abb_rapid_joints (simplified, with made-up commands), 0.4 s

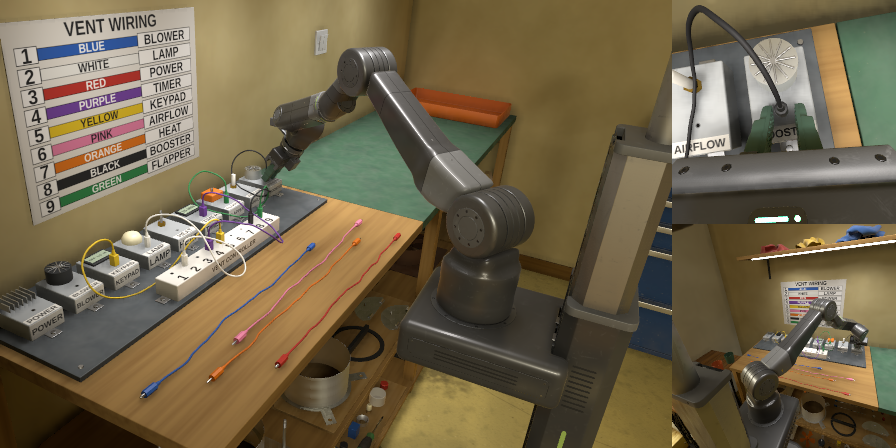R joints 29 70 43 22 37 -37, 764 -402 66, 57 -6 -82, -11 -99 0, 23. Torso joints 503. Base. Camera -54 988 695, 35 -83 -43, -90 -42 7
MoveAbsJ [28.9,69.9,42.7,22.0,36.6,-36.8], v10, fine, tool0;
g_MoveTo 22.5;
Set_torso [502.8];
Set_base [0.0,0.0,0.0];

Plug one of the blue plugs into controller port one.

MoveAbsJ [29.9,63.9,48.9,22.9,36.7,-38.3], v80, fine, tool0;
Set_base [0.1,0.0,0.0];
